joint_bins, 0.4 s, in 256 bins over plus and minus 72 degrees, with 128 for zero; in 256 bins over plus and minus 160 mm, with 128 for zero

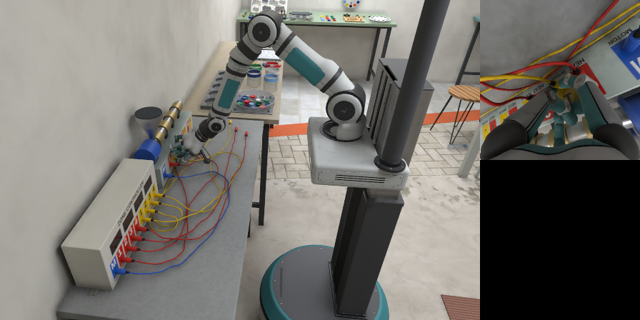R joints 13 47 112 -23 -22 12, 685 -108 48, 68 -1 -74, 74 -1 68, 38, tips 0 28 100, 9 -3 144, 16 22 107, -17 21 107, -12 -3 146. Torso joints 736. Base. Camera 290 1096 872, 9 -82 -56, -99 -11 0

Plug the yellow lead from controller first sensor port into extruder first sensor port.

128 128 127 129 128 128 62 128 128 128 128 128 128 128 128 128 128 128 128 128 128 128 128 128 128 128
